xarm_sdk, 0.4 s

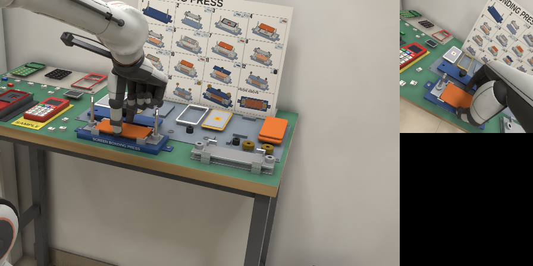R 550 -11 46, 0 10 -100, 100 4 0, 29, tips 21 32 176, 22 101 178, 9 62 101, -14 58 90, -30 56 84. Base. Camera -388 -464 523, 87 25 -43, 32 -94 9
arm.set_servo_cartesian([549.9, -10.5, 46.0, 179.7, -5.7, 92.4])
arm.set_gripper_position(178)
arm.move_thumb(21.4, 31.5, 176.3)
arm.move_index(21.7, 101.0, 177.8)
arm.move_middle(9.2, 61.7, 100.7)
arm.move_ring(-14.0, 58.5, 90.2)
arm.move_little(-30.1, 55.5, 83.7)
base.move(0.0, 0.0, 0.0)

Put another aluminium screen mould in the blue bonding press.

arm.set_servo_cartesian([549.8, -13.3, 61.2, 179.7, -5.7, 92.4])
arm.set_gripper_position(174)
arm.move_thumb(21.6, 31.6, 176.5)
arm.move_index(21.6, 100.6, 178.1)
arm.move_middle(8.7, 61.5, 105.7)
arm.move_ring(-13.9, 57.1, 93.9)
arm.move_little(-30.2, 55.6, 84.9)
base.move(-0.1, 0.2, 0.0)
